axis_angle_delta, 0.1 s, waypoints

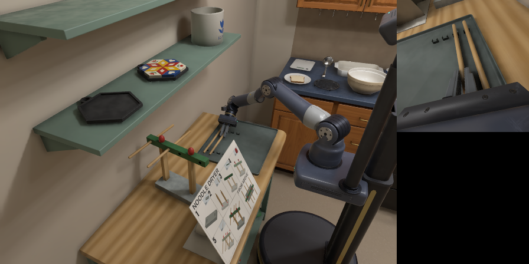R 622 -97 873, 0 81 -58, 100 0 0, 10. Base. Camera 142 1182 1865, 37 -73 -58, -90 -44 -2

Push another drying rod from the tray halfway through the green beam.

position: 0.1 0.0 0.9; rotation: 0.70 0.35 -0.63 0.5; gripper: 0.0
base: 0.0 0.0 0.0
